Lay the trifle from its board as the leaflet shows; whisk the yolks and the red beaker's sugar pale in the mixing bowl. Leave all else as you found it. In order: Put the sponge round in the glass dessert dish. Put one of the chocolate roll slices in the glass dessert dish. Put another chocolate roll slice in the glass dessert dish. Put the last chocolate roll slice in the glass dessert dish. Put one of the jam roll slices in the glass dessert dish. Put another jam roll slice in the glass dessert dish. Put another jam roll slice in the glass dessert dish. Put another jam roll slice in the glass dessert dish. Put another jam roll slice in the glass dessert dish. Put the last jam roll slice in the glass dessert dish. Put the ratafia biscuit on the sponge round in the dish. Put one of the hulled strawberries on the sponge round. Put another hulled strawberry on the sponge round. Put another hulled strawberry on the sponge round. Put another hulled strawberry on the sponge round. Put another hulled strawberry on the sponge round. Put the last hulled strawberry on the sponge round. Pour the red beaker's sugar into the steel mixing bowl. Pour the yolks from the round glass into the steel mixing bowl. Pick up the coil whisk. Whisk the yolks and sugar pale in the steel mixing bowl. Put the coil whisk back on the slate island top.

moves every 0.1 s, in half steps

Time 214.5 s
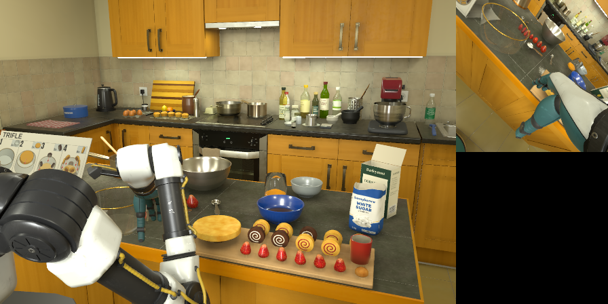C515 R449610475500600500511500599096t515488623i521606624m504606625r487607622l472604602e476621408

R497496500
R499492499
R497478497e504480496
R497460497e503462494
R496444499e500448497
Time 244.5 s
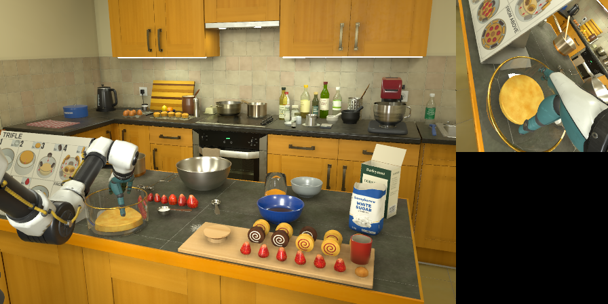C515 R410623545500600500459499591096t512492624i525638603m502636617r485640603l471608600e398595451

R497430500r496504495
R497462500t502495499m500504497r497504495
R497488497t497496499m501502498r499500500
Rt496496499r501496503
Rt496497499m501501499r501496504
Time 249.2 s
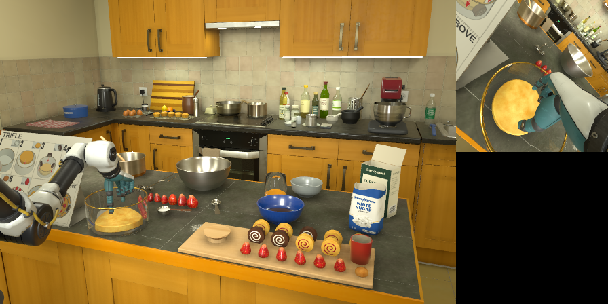C515 R408624549500600500514500599051t515501624i515592625m506544575r490541566l479539560e385595450

hold
R497496497500500500500
hold
Ri500501500
Rt516509502i501509498m500500505r500499501
Rt543532495i504525492m498508529r500500517l500499504
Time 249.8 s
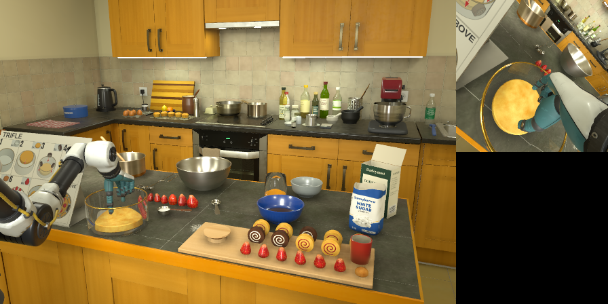C515 R408624549500600500514500599051t519503625i515594625m506544576r490540566l479539560e385595450

Rt555558479i507535485m497551550r496527548l497508529
Rt538575460i509538477m498595531r493579546l487542544
Rt498575453i507524483m500595499r493598515l478576524
Rt484548468i504512490r496576484l482570500
Rt482522486i503506494m501518487r500524488l492536488
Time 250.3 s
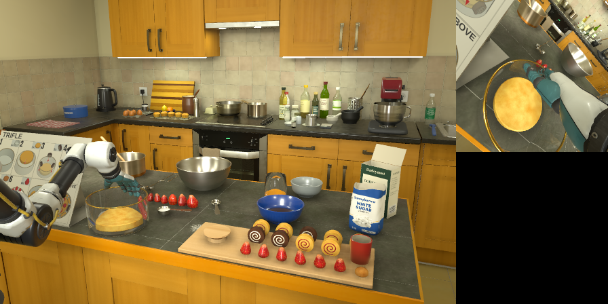C515 R408624548500600500514500599026t565598576i525638603m504641614r483634608l459607598e385595450

Rt492503501i502499501m500503497r501503497l499509493
Rt495493510i502488510m500460516r502472515l500495503
Rt490485516i503482514m501410500r505423506l508459512
Rt482480516i502479514m501403456r506404467l518426490
Rt479484510m501440439r505433441l519433460
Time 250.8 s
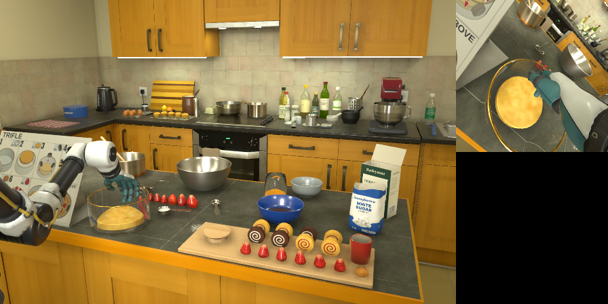C515 R408624549500600500514500599000t547589590i529622615m505556609r488559611l463570604e385595450

Rt486490504i500492504r502478449l515468454
Rt493495502i500493503l505496471
Rt498498499m500500496l500500493
R497500503t500498500r500500498l500500496
R493512515
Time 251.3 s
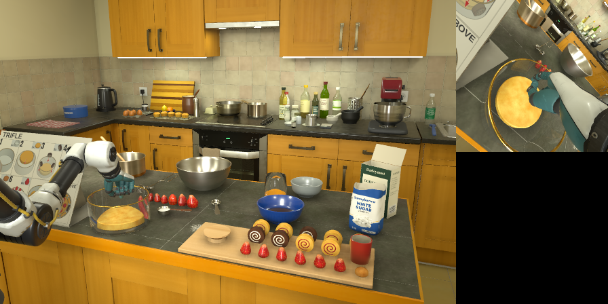C515 R408624549500600500514500599000t533579594i529610621m506540564r490537560l478537557e385595450

R488526528t500499501
R487532530
R490528524
R493524513
R496518504
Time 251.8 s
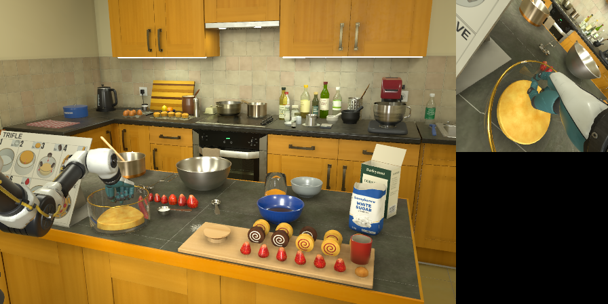C515 R406631555500600500514500599000t533578595i529610621m505540564r490537559l478538555e386591454

R499512499
R499510496
R499510496i499499501
R499512493
R499512493
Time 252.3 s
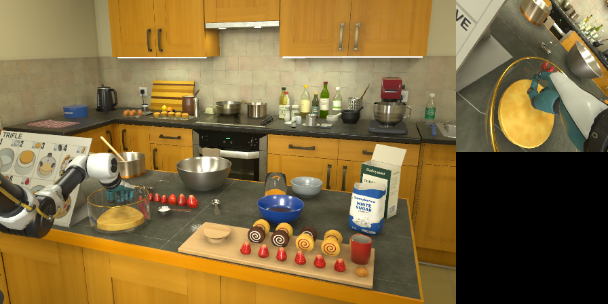C515 R406634555500600501514499599000t533578595i529612620m505540564r490537559l478538555e386592453

R499504493
R499500490
R499498490
hold
R497496497
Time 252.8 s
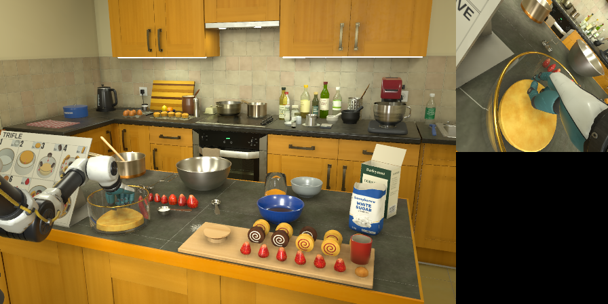C515 R406636553500600500514500599000t533578595i528610622m505540564r490537559l478538555e386593452

hold
Ri501500500
hold
R499478499
R499448499
R500412497
R506384492i499500500
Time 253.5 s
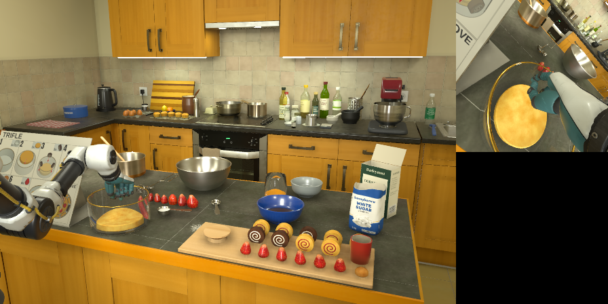C515 R406628553500600500514500599000t533578595i529610622m505540564r490537559l478538555e385592453

R524380482
R550394474
R554428472
R533462485
hold
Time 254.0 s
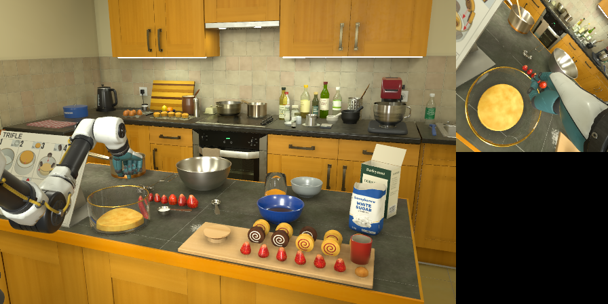C515 R416606549500600500514500599000t533578595i528610622m505540564r490537559l478538555e391590455

hold
hold
hold
hold
R500498497
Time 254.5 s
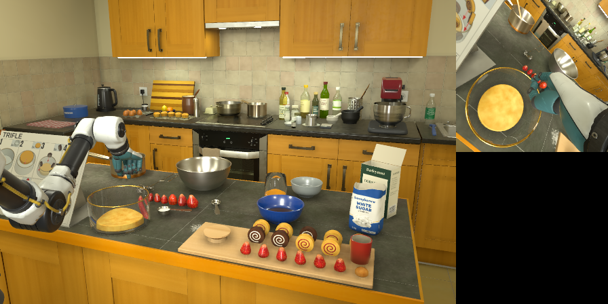C515 R415606549500600500514500599000t533578595i528610622m505540564r490537559l478538555e391589456

hold
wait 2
Rt500498502
Rt499485515i496499501m500501501
Rt493453531i491498502m500502505r500501501l501500501
Rt486426528i491496502m501502507r500501503l501501503
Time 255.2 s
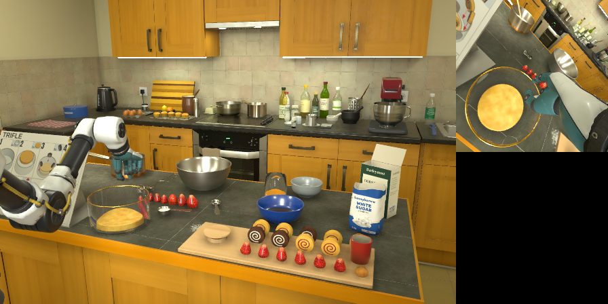C515 R416606549500600500514500599009t530551619i522609623m506541567r490538560l478538555e391590456

Rt486429513i492496501m501501506r500502506
Rt488453499i494497501m500502505l501500502
Rt494477495i497500500m500502504l500500502
hold
Rr500501501
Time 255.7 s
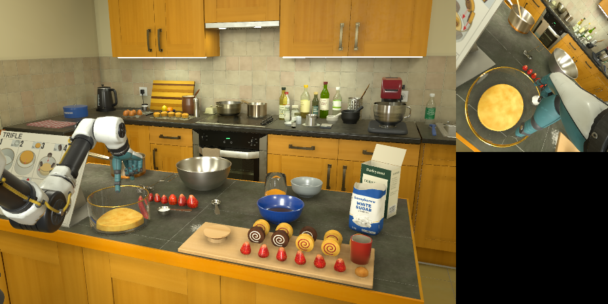C515 R416606549500600500514500599071t515488623i515606624m506544574r490539565l478538559e391590456

Rt500501500i500498500l501501501
R513496493t500517502i500488502
R537496483503502500500i500487501
R571496469503504500500t500514501i500485501
R601496457503504500500t500510499i500487500
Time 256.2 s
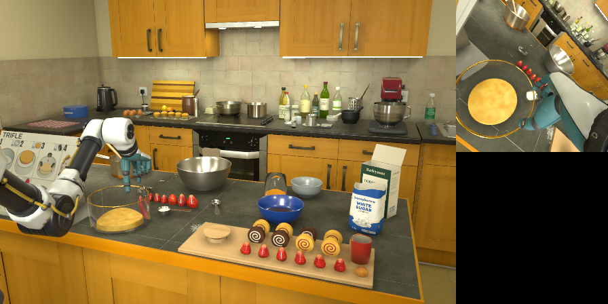C515 R426606545500600501516499599046t516505625i515589625m506544575r490540566l479539559e397592454

R619496450504506501500t499510499i499487500
R626496446506506500500t499512500i499488500
R625494447506506500500t500512500i500488500
R625492447507508499500t500510500i500495500
R622494450507508499500t500502500i500495500
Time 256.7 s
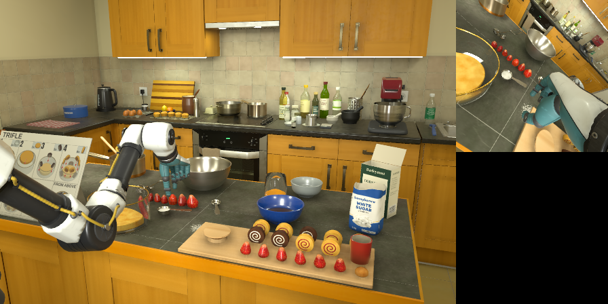C515 R458606533500600506522494597022t515522624i515574625m506544575r490540566l479539559e423595442

R621494449507508499500t500502500i500497500
R622494447507508499500t501502500i501495500
R622494447509508497500t501515497i502485497m500500497r500500498l500500498
R623494449510510496500t500506499i500494499m500500499r500500499l500500499
R623494449510510496500t500498500i499504500m500500501r500500501l500500501
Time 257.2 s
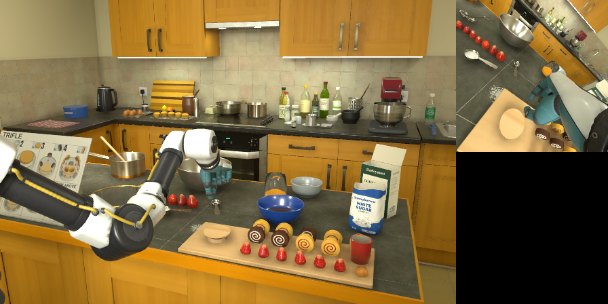C515 R490606520503599513529487595008t515530623i516563624m506544573r490540565l479539558e446589426

R625494447510510496500m500500502
R622494447511510494500r500500501l500500501
R605494453511508494500
R581496462509506494500
R548496478504504496500
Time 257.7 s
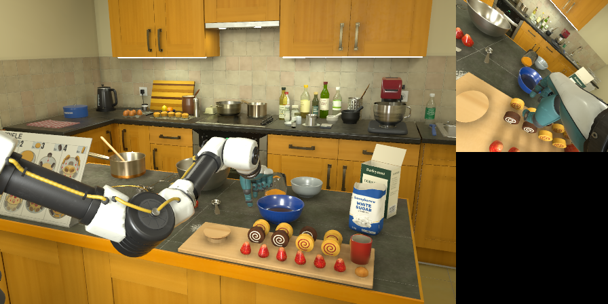C515 R516605510507598520534479592018t515524624i515570625m506544575r490540566l479539560e459579415

R518496490
hold
R496496499
hold
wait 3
R494496500
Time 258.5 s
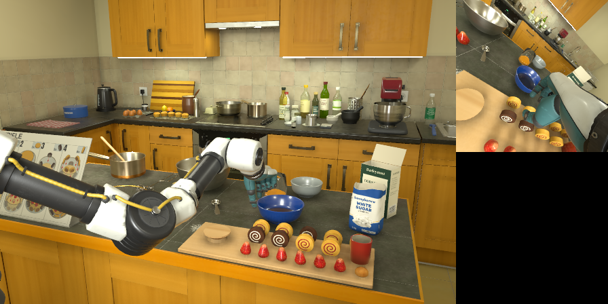C515 R519605509508597521534478591018t515523624i515571625m506544575r490540566l479539560e459578414

hold
hold
hold
R500538500
R503580500500498500500
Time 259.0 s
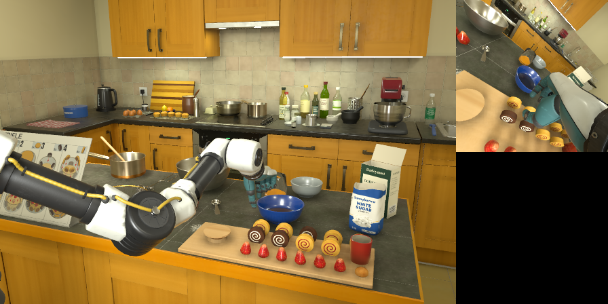C515 R519607510508597521534478591018t515523624i515571625m506544575r490540566l479539560e459579415

R500598500
R500584500501498499500
R497560500
R497538497
R497514497500500500500
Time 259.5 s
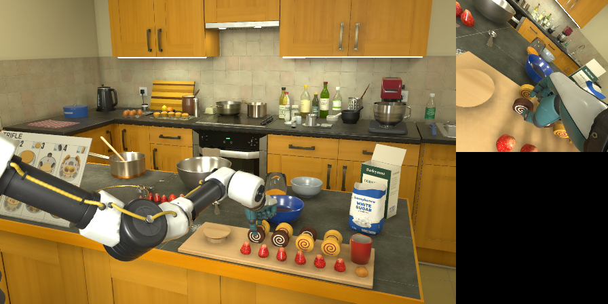C515 R519627510508597521533477592018t515523624i515571625m506544575r490540566l479539560e454584418

R497502497
hold
hold
Rt500504500i500497500
hold
Ri500497500
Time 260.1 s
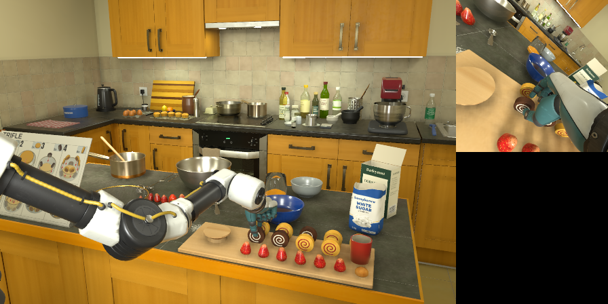C515 R519628510507597521533478592014t515527624i515568625m506544575r490540566l479539560e454584419

Rt500503500i500497500
Rt500503500i500497500
Ri500497500
Rt500503500i500497500
Ri500497500
Rt499503500i500497500
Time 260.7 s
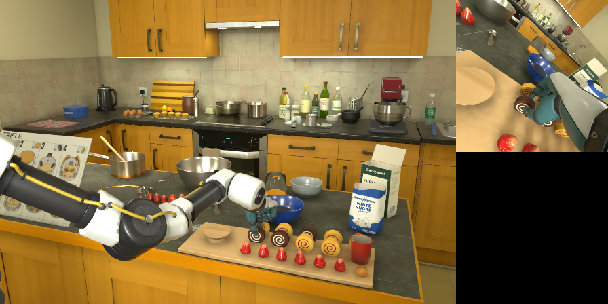C515 R519628510507597521533478592008t516531624i515564625m506544575r490540566l479539560e454584419

Rt499503500i500496500
hold
Rt500499500i499500500
Rt501504499i501496499m500500499r500500499l500500499
Rt501508498i501492498m500500497r500500497l501500497
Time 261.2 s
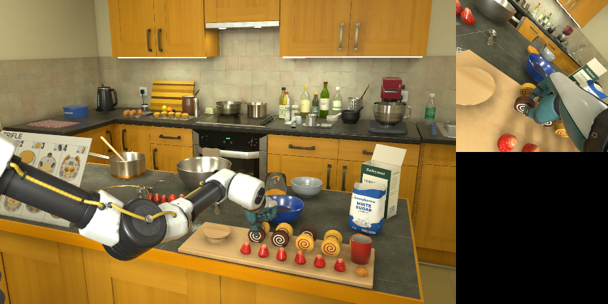C515 R519628510507597521533478592006t515532624i515562625m506544574r490540566l478539560e454584419

Rt501511497i502490497
Rm500500497r500500497l501501497
R496484499t501511497i502491497m500500497r500500497l501500497
R496462499i501491497m500500497r500500497l501500498
R483438506501498499500m500500497r500500497l500500498
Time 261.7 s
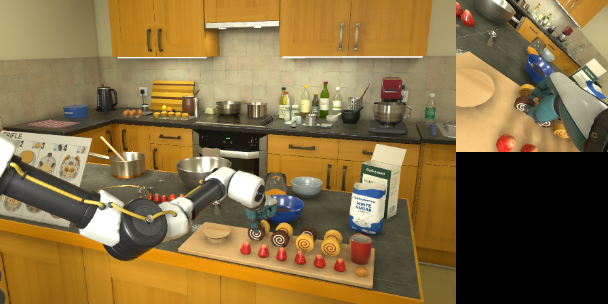C515 R519625510507597521533477592002t515535624i516559625m507544569r490540561l479539555e455583418

R459418515501494499500m500500497r500500497l500500498
R428418529501492499500
R402434543501488499500m500500497r500501498l500501498
R384454553503486500500
R378462556506486500500m500500497r499501498
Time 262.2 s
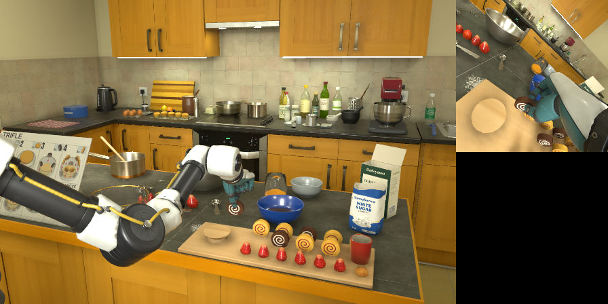C515 R504610517507597523527476593001t515535624i516559625m507544566r490540558l479540552e452586417

R378468556507486499500
R378472556507486499500m500501498r500501499l500501499
R379474554507486499500
R379478554509488497500
R376480557510488499500r499501499
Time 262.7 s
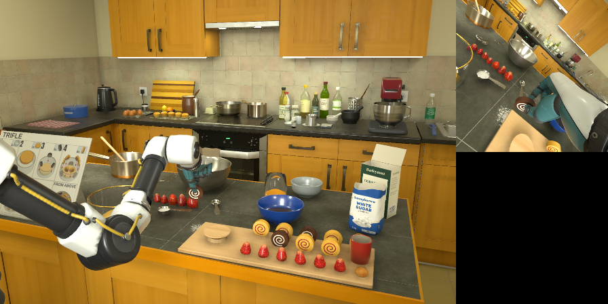C515 R474603531505595529515470594002t515535624i516559625m507545563r490542557l478541551e437596428

R375484556510488499500
R375486556511488500500
R377488554513490499500
R377492554513492499500
R377496554513492499500
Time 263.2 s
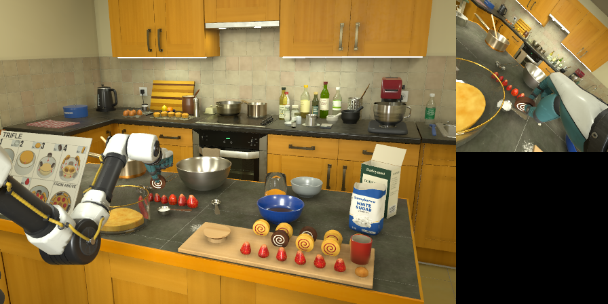C515 R439601547503592540505460592002t515535624i516559625m507545563r490542556l478541551e412601440

R377498554514494500500
R377502554514494500500
R392508547511496500500
R415512536508496500500
R447510521507498501500
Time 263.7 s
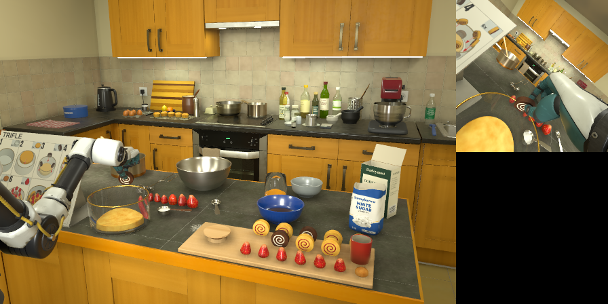C515 R412602560501587549501451587002t515535624i516559625m507545563r490542556l478541551e389599445

R477504508
hold
hold
hold
R497536511
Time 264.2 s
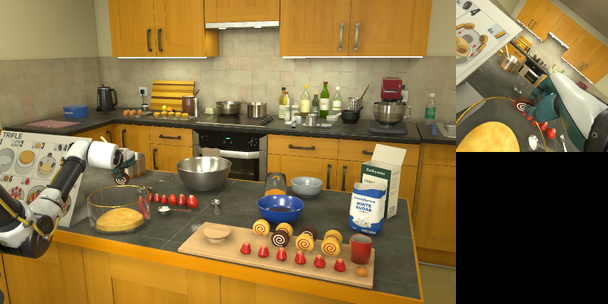C515 R409603562500586550501450586002t515535624i516559625m507545563r490542556l478541551e387599445

R497574525
R498594530
R498582527
R498564516
R499544504
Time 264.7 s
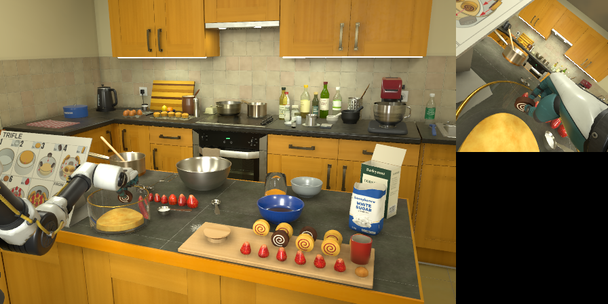C515 R409623568500587550501450587002t515535624i516559625m507545563r490542556l478541551e389598447

R497528497
R499520496
R497508497
hold
hold
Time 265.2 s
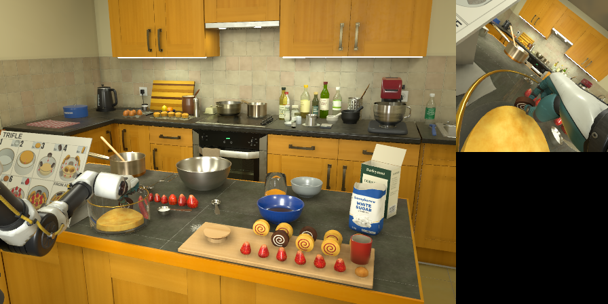C515 R409628568500586550501450586002t515535624i516559625m507545563r490542556l478541551e389599446

R499496499
hold
Rt501505499i501496499
Rt501500500i500499500
Rt500498500i500502500
Rt500497500i500504500
Ri500503500
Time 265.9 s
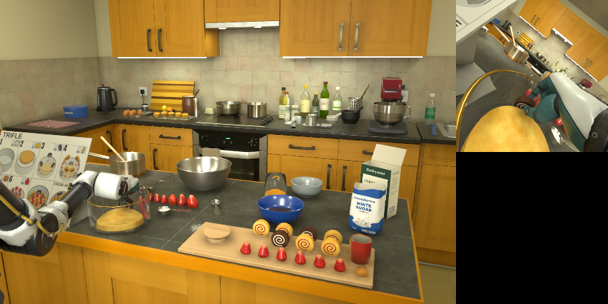C515 R409628568500586550501450586007t515532624i516562625m507545563r490542556l478541551e389599446

hold
Rt500498500m500500502r500499502l500499501
Rt500498500i499501500m500501504r501497503l501497503
Rt500498500i499502500m500499505r500499506l501498505
Rt500498500m500498507r500499504
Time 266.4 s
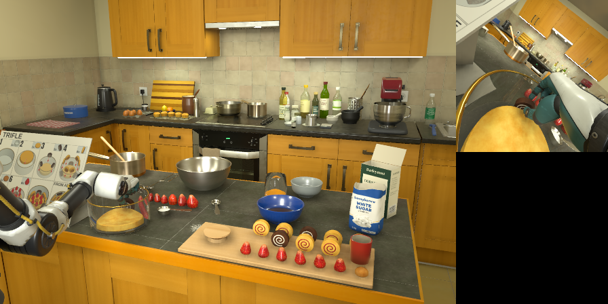C515 R409628568500586550501450586010t515529624i515564625m507545567r490540561l479539555e389599446

R496494499m499499506r500500503l500500502
R496490499m499500505r500500502l500500502
R497486497r500500502
R497486497i500501501r500500502
R497488497499500499500m500500501r500500502l501500502
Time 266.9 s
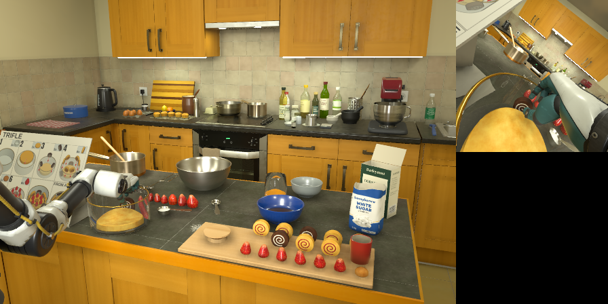C515 R409626568500586550501450586011t515528624i515565625m506544573r490540564l478539557e389599446

Rr500500502
Rm500500501l500500502
Rr500500501
hold
Rt500504500i500495499
R499496501
R499494504t500504500
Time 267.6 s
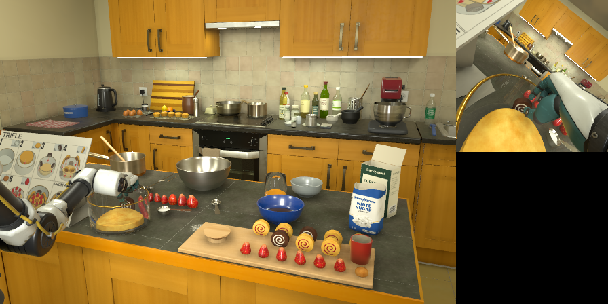C515 R409626568500587550501450587007t515531624i515562625m506544574r490540566l478539560e389599446

R499494504i500497499
R497492503t500506498i501493498m500500498r500501498l501501498
R497472497t500501500i500499500m500500501r500501500l501500500
R500444492t500504499i500498500m500500499r500500499l500500499
R514418472496500501500t501506498i501495498m500500497r500500497l500500498
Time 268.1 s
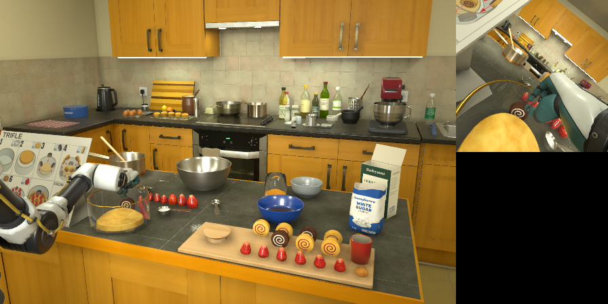C515 R409621568501587550501450587001t515535624i516558624m506544574r490541565l479539559e389598447

R533408451489500503500t500499500i500501500m500500501r500500501l500500501
R567432434480502505500t499496502i499504502m500500502r500500502
R595464426472502508500m500500502r500500502l500500502
R612488423467502510500r500500501
R618490423466504511500
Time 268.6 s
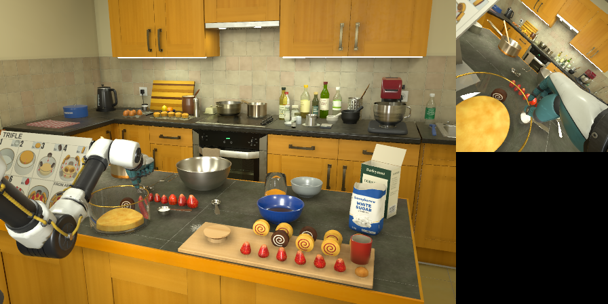C515 R424608554497593537504464593003t515533625i515560626m506544574r490540566l479539560e403599444

R617492422467506512500
R615492423469508514500
R614494422470508515500
R614494422472508517500
R615494423476510518500
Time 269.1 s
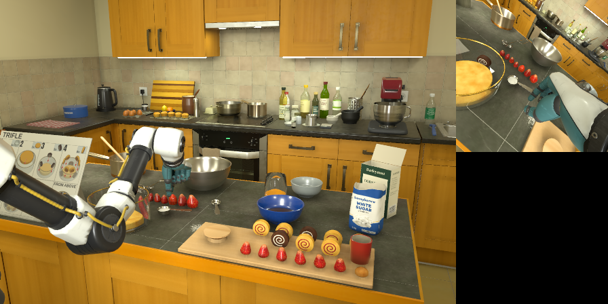C515 R454608535487599511512491599003t515533625i515560626m506544574r490540566l479539560e431593437

R617494422477510520500
R617494422479510521500
R614494422481512521500
R614494422484512521500
R607496426487510521500
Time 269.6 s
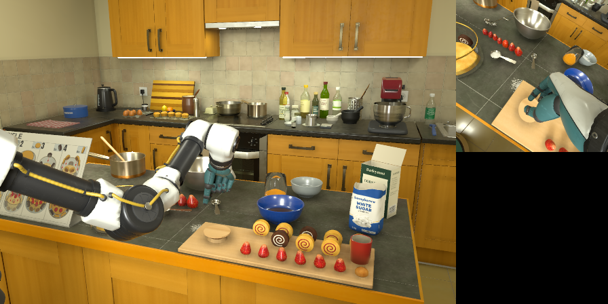C515 R486607513468594493522514597003t515533625i515560626m506544574r490540566l479539560e452579429

R587496440493508518500
R563496452494508514500
R531496472
hold
hold
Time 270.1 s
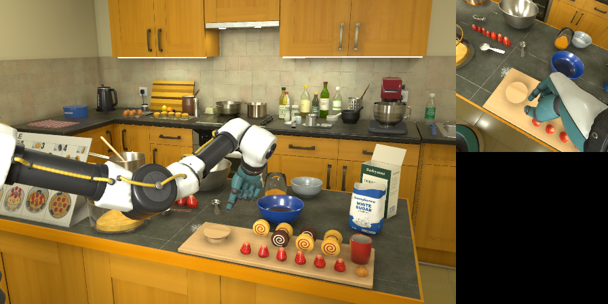C515 R501607503458590491525521595003t515533625i515560626m506544574r490540566l479539560e458569430

R496496499
hold
hold
B501498500
B503491500
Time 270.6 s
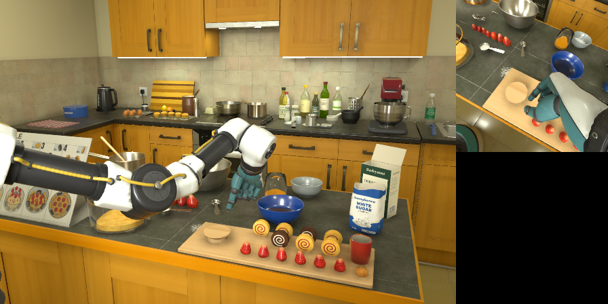C515 R501607503458590491525521595003t515533625i515560626m506544574r490540566l479539560e458569430

B505481499
B508470499
B511462498
B513455498
B514450498
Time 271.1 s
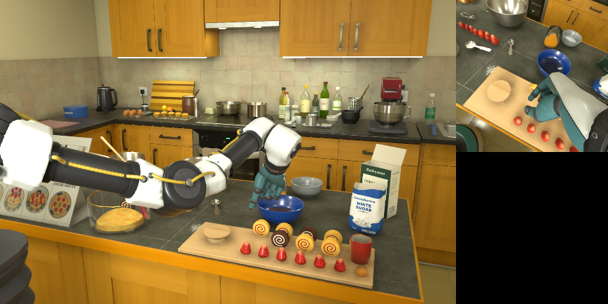C515 R519607504458590491525521594003t515533625i515560626m506544574r490540566l479539560e476569432

B515447497
B515446497
B514447498
B514450498
B513456498
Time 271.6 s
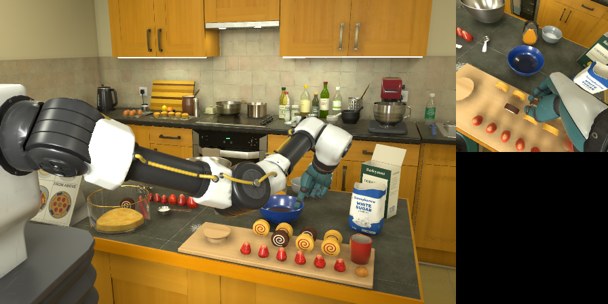C515 R550607506458590492526521594003t515533625i515560626m506544574r490540566l479539560e506570433

B510463498
B508471498
B506481499
B503491500
hold
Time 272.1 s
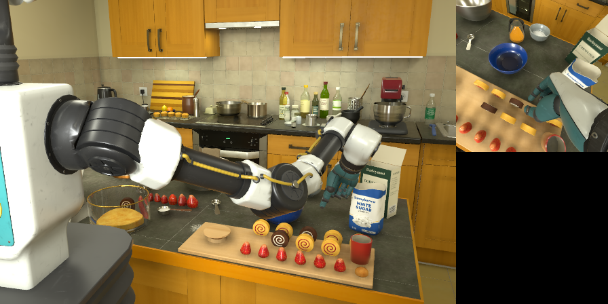C515 R565607506458590492527521594003t515533625i515560626m506544574r490540566l479539560e521570433

hold
hold
hold
hold
hold
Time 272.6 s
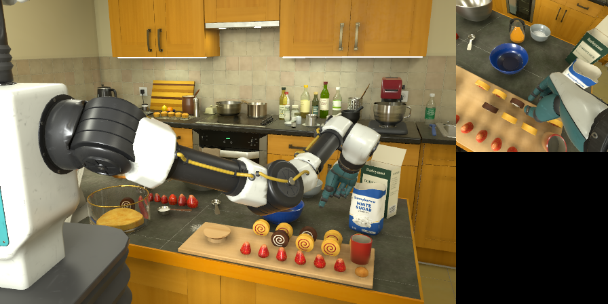C515 R564607506458590492527521594003t515533625i515560626m506544574r490540566l479539560e520569434

hold
hold
hold
hold
R490514501i500501500
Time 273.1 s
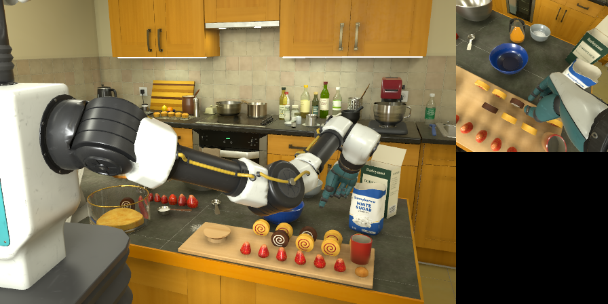C515 R564607506458590492527521594003t515533625i515560626m506544574r490540566l479539560e520569434

R484532504t500490499i499510499
R479546507
R479544507i500508500
R479544507
R480542505
